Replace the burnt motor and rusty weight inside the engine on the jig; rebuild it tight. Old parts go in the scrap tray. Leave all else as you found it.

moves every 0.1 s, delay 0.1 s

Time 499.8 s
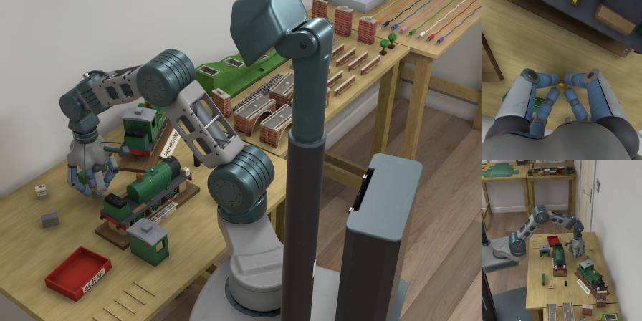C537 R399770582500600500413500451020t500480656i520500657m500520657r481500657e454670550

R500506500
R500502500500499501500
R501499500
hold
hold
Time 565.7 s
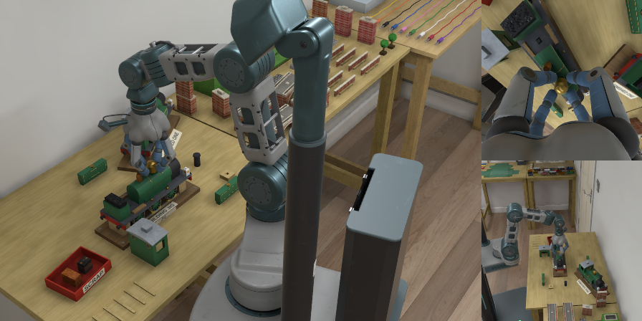C537 R437744575500600500533500594032t500474658i525500657m500526657r474500657e495656539

R501499500500441500500
R500500500500440500500
R500500499500440500500
R501500500500441500500
R500500500500441500500
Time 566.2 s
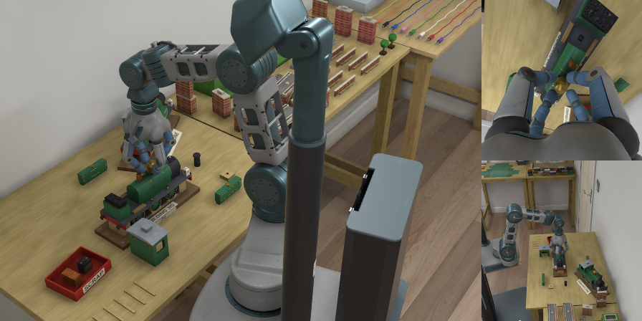C537 R437744575500600500434500575032t500474658i525500657m500526657r474500657e496656539

R500500500500441500500
R500500500500441500500
R500500500500441500500
R500500500500441500500
R500500499500441500500
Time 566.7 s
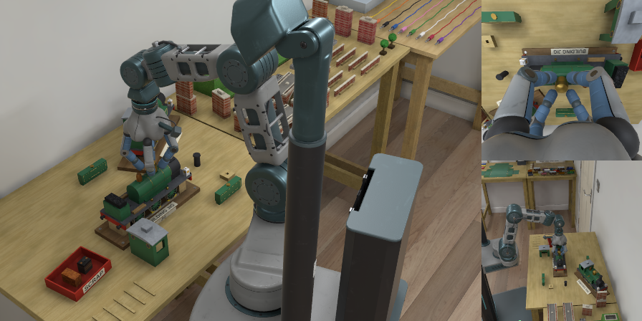C537 R437744575499600500402499479032t500474658i525500657m500526657r474500657e496656539

R500499499501441500500e502503501
R500499500501441500500
R501500500500441500500
R500501500500441500500
R500500500500441500500
